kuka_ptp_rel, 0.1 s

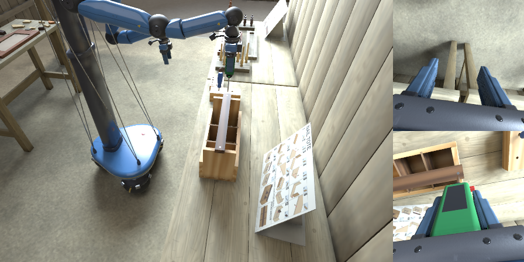R joints -3 68 38 0 -105 3, 752 -182 387, 3 0 -100, 0 100 0, 46. L joints 5 -21 131 0 -103 -5, 325 238 159, 12 2 -99, 0 100 2, 65. Torso joints 756. Base. Camera 779 -1255 993, -13 71 -69, 99 17 -1

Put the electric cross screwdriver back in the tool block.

R: PTP_REL {A1 0.02, A2 0.36, A3 -1.07, A4 0.01, A5 0.67, A6 -0.02}
R: GRIP(36.2)
L: PTP_REL {A1 -0.06, A2 0.11, A3 -0.10, A4 -0.02, A5 -0.04, A6 0.05}
